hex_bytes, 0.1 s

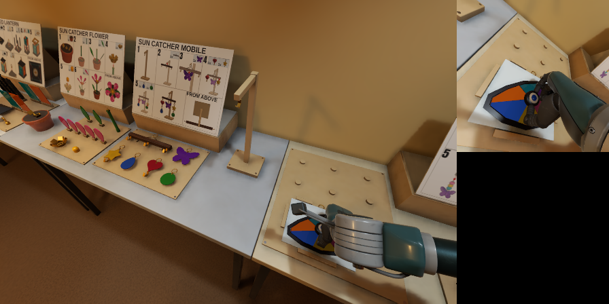R 260 527 222, -1 100 -1, 53 1 85, 18, tips 17 23 106, 17 69 107, 7 43 72, -10 41 64, -21 39 58. Base. Camera 538, 0 70 71, 100 0 0

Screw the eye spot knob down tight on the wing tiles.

8087FB8057FF80AA45F9480480D7F88008008008008017E98018007EA800800800800800800
